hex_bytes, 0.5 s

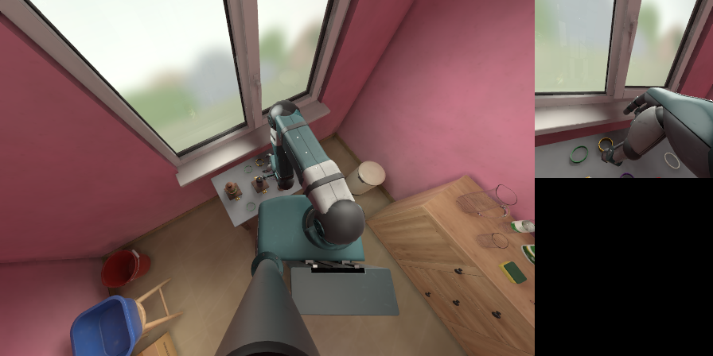R -11 934 451, -51 82 26, 18 -19 96, 50, tips 15 3 125, 15 92 125, 6 44 74. Camera 1186, 0 93 36, 100 0 0

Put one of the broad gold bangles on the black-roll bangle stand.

7B3B419EF74BA9FB647AE800800800800800800800800800
